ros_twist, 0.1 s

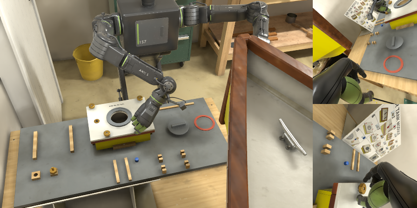R 543 -165 131, -28 -44 -85, 84 -54 1, 20, tips 15 22 124, 15 72 125, 6 43 74, -10 39 64, -22 40 59. L 497 296 191, 1 0 -100, -68 73 -1, 22, tips 15 -21 124, 15 -73 125, 7 -43 74, -10 -40 66, -21 -39 60. Base. Camera 1373 -309 1095, -69 18 -70, 25 97 1

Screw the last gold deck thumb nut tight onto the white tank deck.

right_twist: {linear: {x: 0.000, y: 0.008, z: -0.002}, angular: {x: -0.88, y: 0.32, z: 0.99}}
right_gripper: {position: 0.020}
right_thumb: {thumb_x: 0.000, thumb_y: 0.000, thumb_z: 0.000}
right_index: {index_x: 0.000, index_y: 0.000, index_z: 0.000}
right_middle: {middle_x: 0.000, middle_y: 0.000, middle_z: 0.000}
right_ring: {ring_x: 0.000, ring_y: 0.000, ring_z: 0.000}
right_little: {little_x: 0.000, little_y: 0.000, little_z: 0.000}
left_twist: {linear: {x: 0.000, y: 0.000, z: 0.000}, angular: {x: 0.00, y: 0.00, z: 0.00}}
left_gripper: {position: 0.022}
left_thumb: {thumb_x: 0.000, thumb_y: 0.000, thumb_z: 0.000}
left_index: {index_x: 0.000, index_y: 0.000, index_z: 0.000}
left_middle: {middle_x: 0.000, middle_y: 0.000, middle_z: 0.000}
left_ring: {ring_x: 0.000, ring_y: 0.000, ring_z: 0.000}
left_little: {little_x: 0.000, little_y: 0.000, little_z: 0.000}
cmd_vel: {linear: {x: 0.000, y: 0.000}, angular: {z: 0.00}}
